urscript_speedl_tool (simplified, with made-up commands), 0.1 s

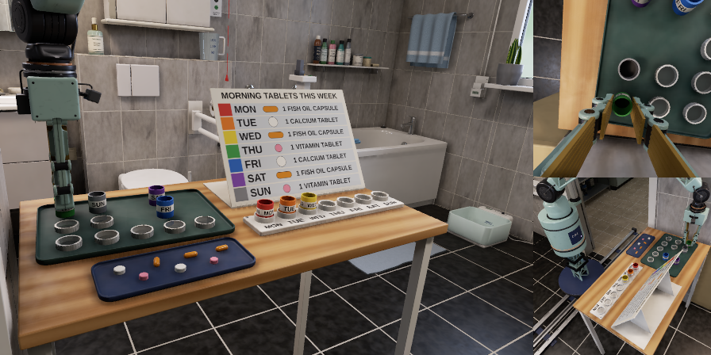R -406 304 769, 0 100 0, 50 0 -86, 34. Camera 356, 2 30 95, 100 -6 0

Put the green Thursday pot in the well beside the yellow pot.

speedl(in_tool([0.000, 0.000, -0.100, 0.00, 0.00, 0.00]), a=5)
rq_move(217)
